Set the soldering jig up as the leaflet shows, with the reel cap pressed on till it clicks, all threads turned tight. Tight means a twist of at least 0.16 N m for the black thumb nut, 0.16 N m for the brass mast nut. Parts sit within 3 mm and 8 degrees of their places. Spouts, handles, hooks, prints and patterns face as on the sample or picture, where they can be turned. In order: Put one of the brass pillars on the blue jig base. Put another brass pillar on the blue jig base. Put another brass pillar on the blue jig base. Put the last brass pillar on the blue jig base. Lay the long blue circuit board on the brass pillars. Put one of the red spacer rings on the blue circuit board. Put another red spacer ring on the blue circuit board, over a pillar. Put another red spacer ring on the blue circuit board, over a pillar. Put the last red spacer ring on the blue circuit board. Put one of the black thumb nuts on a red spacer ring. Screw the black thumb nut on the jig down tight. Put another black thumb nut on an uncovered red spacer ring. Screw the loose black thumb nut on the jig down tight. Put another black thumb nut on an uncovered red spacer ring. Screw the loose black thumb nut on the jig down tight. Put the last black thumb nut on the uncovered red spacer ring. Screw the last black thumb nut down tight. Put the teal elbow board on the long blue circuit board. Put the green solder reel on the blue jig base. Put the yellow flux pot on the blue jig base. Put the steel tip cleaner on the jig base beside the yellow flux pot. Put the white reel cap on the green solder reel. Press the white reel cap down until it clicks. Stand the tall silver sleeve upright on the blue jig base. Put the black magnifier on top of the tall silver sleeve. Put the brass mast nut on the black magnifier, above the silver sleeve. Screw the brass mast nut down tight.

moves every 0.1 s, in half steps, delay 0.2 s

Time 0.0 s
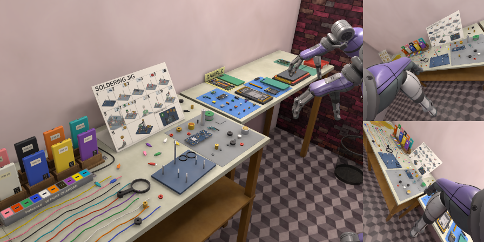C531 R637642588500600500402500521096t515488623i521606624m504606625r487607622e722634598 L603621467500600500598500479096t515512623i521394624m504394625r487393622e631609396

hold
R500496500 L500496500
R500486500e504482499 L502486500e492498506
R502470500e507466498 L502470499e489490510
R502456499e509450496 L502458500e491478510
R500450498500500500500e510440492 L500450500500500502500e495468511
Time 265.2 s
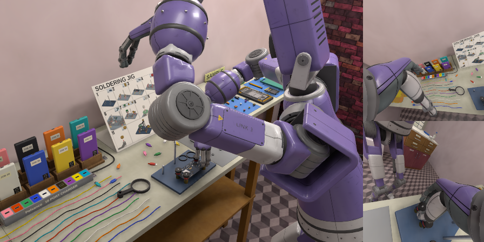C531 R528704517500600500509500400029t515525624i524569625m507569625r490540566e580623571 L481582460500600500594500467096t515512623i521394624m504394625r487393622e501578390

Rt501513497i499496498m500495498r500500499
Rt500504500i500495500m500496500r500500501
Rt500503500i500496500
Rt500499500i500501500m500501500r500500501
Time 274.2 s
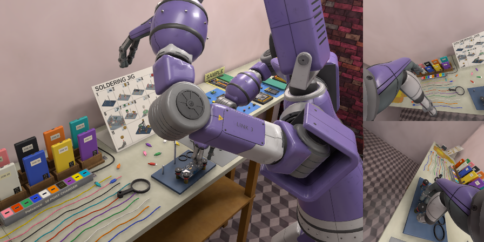C531 R528704517500600500424500436039t514520624i524573625m506574625r490542560e598622575 L481582460500600500594500467096t515512623i521394624m504394625r487393622e501578390

R500492500m500499500
R500478500
R500466500
R500466500
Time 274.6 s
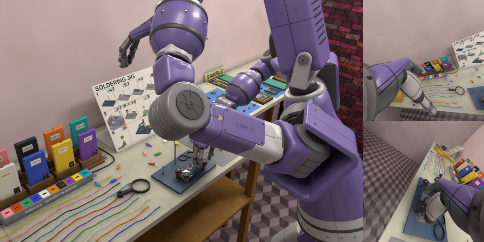C531 R528704517500600500424500436037t515521624i524572626m506573626r490541565e598621575 L481582460500600500594500467096t515512623i521394624m504394625r487393622e501578390

R500472500
hold
hold
hold
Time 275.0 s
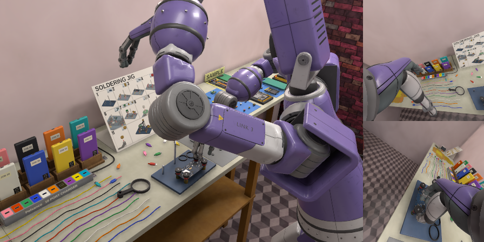C531 R528697517500600500424500436037t515521624i524572626m506572626r490541565e600619575 L481582460500600500594500467096t515512623i521394624m504394625r487393622e501578390

hold
Rt500497501i499505501m500496498
Rt500487502i497516502m499483487
Rt500476501i494526500m499473469
Rt500472498i493527497m500476459
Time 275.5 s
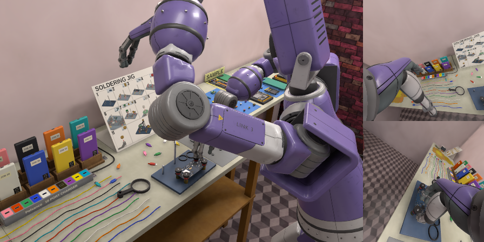C531 R528697517500600500424500436038t515519624i524575626m506570624r490541565e600619575 L481582460500600500594500467096t515512623i521394624m504394625r487393622e501578390

Rt501479497i494518496m501487466
hold
Rm501499493
Rm500501495
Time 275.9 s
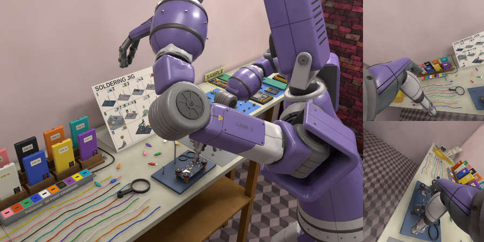C531 R528697517500600500424500436068t515491624i516604624m506543581r490541565e600619575 L481582460500600500594500467096t515512623i521394624m504394625r487393622e501578390

hold
hold
hold
hold
hold
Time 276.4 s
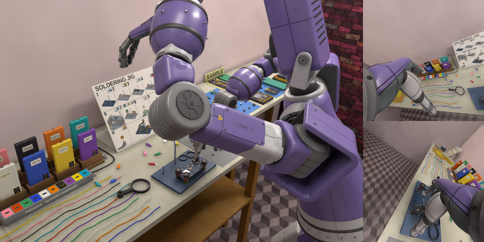C531 R528697517500600500424500436071t516488623i515605624m506544574r490541565e600619575 L481582460500600500594500467096t515512623i521394624m504394625r487393622e501578390

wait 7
R514494510500510500500t500509501i500491501
R530490522500520500500t500515501i500485501
R545492535500530500500t500515499i500484497r500499501
R551500543500534500500t499512493i499487490
R551504551500538500500t500512486i501487483
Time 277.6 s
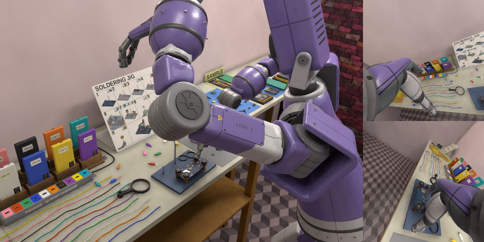C531 R532696520500600500418500443055t516499624i515593625m506544574r490541565e605618575 L481582460500600500594500467096t515512623i521394624m504394625r487393622e501578390

R548506557500538500500t500511484i501489486
R543508560498538500500t501510488i502490492
R540510563498538500500t501512494i501490498
R536510566500538498500t501510498i501489500
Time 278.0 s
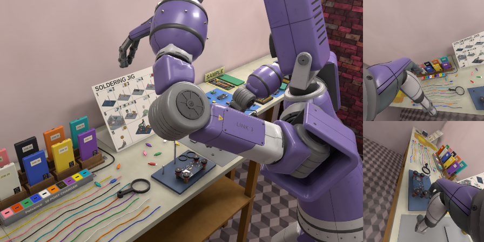C531 R543696531500600500406500466031t516514610i516576608m506544574r490540566e621615573 L481582460500600500594500467096t515512623i521394624m504394625r487393622e501578390

R529510567500538498500t501511500i500495500
R527512568500538500500i501495500e541494485
R523512569502538500500t500498499i501496498m500500499r500501499e534498486
R518510572502538500500t500495500i500498500m501500500r500501500e526500488
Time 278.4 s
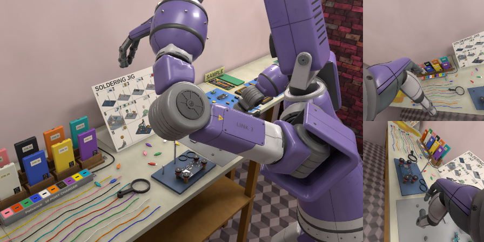C531 R550698544500600499400500493013t517527607i517567608m506543574r490540566e633612570 L481582460500600500594500467096t515512623i521394624m504394625r487393622e501578390

R514510571500538500500t500499500i500499500m500500501e516500492
R508512572500538500500m500500501e509506496
R505512573500538498500t500504500
R498512576500538500500t500504499i500496499m500500499r500499499
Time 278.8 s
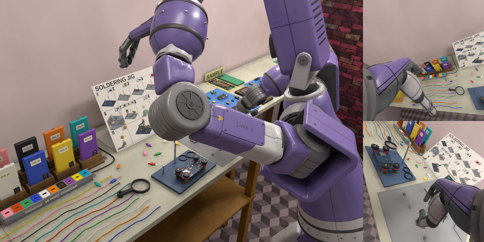C531 R553701559500600499402500520013t517526607i518564607m506543574r490541566e638611567 L481582460500600500594500467096t515512623i521394624m504394625r487393622e501578390

R494514575500538500500t501509496i502491496m500500497r500500497
R491512574502538500500t500501500i500499500m500500499r500499500
R487512571502538499500t500499501i499503501m500500501r500500501
R481512572502538500500t500497502
